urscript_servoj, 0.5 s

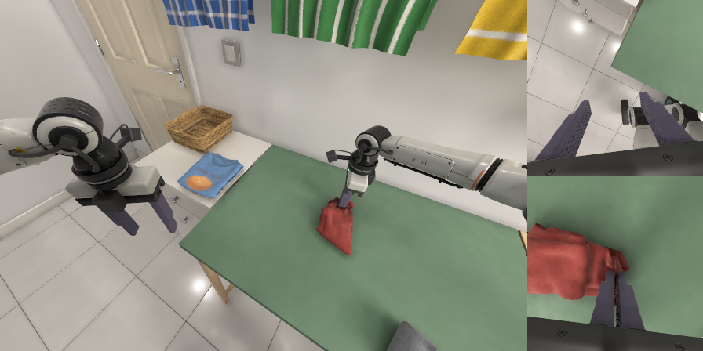R joints 76 39 -91 74 -100 77 -33, 555 -272 810, 4 -1 -100, 93 -36 4, 4. L joints 84 62 -80 122 -90 95 65, 379 252 948, 0 -1 -100, 7 -100 1, 76. Torso joints 370. Base. Head 0 45. Camera 151 0 1341, 71 0 -71, 0 -100 0
servoj([1.3286, 0.6854, -1.5802, 1.2855, -1.7389, 1.3387, -0.5807]) # right
rq_move(247) # right
servoj([1.4580, 1.0737, -1.3950, 2.1368, -1.5761, 1.6578, 1.1286]) # left
rq_move(103) # left
set_torso([0.370])
set_base([0.000, 0.000, 0.0000])
set_head([-0.0011, 0.7833])

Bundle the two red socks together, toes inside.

servoj([1.3658, 0.8170, -1.6135, 1.6744, -1.9368, 1.3306, -0.2867]) # right
rq_move(249) # right
servoj([1.4578, 1.0735, -1.3955, 2.1370, -1.5772, 1.6576, 1.1291]) # left
set_head([-0.0032, 0.7807])
